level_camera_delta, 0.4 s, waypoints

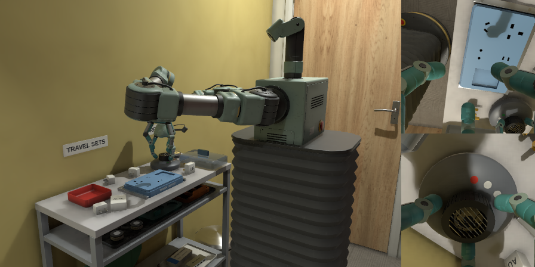R -158 413 1406, 0 100 0, -36 0 -93, 66, tips 0 -41 146, 35 20 146, -35 21 146. L -135 301 1141, 0 100 0, -100 0 -9, 58, tips 0 37 146, 32 -18 147, -32 -18 147. Base. Camera 472, 0 22 98, 100 0 0

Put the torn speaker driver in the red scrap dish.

R500499500500603500501t500501500i499500500m500499500 L500500500500500500501t500500500i500500500m500500500 B500500500
